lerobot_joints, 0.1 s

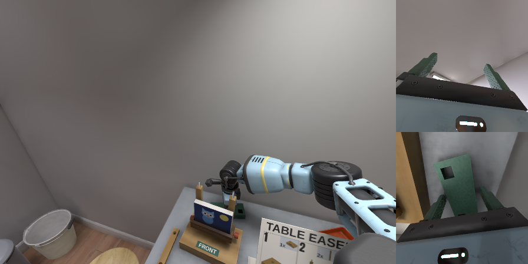R joints 81 46 -96 74 -99 67 -32, 513 -353 22, 1 0 -100, 89 -45 1, 81. L joints 105 31 -19 85 53 -78 50, 579 284 777, 93 -37 -4, 26 70 -66, 110. Torso joints 502. Base. Camera 118 -37 656, 81 -36 -46, -41 -91 0
{"right_j1.pos": 81.3, "right_j2.pos": 45.8, "right_j3.pos": -95.5, "right_j4.pos": 74.1, "right_j5.pos": -99.1, "right_j6.pos": 66.9, "right_j7.pos": -32.4, "right_grip.pos": 73, "left_j1.pos": 105.1, "left_j2.pos": 31.0, "left_j3.pos": -18.6, "left_j4.pos": 85.0, "left_j5.pos": 53.3, "left_j6.pos": -77.5, "left_j7.pos": 50.2, "left_grip.pos": 100, "t1.pos": 501.5, "forward.pos": 0.0, "left.pos": 0.0, "turn_left.pos": 0.0}

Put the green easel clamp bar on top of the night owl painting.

{"right_j1.pos": 81.3, "right_j2.pos": 46.0, "right_j3.pos": -95.5, "right_j4.pos": 74.1, "right_j5.pos": -99.1, "right_j6.pos": 66.9, "right_j7.pos": -32.5, "right_grip.pos": 37, "left_j1.pos": 105.1, "left_j2.pos": 31.0, "left_j3.pos": -18.6, "left_j4.pos": 85.0, "left_j5.pos": 53.3, "left_j6.pos": -77.5, "left_j7.pos": 50.2, "left_grip.pos": 100, "t1.pos": 501.5, "forward.pos": 0.0, "left.pos": 0.0, "turn_left.pos": 0.0}
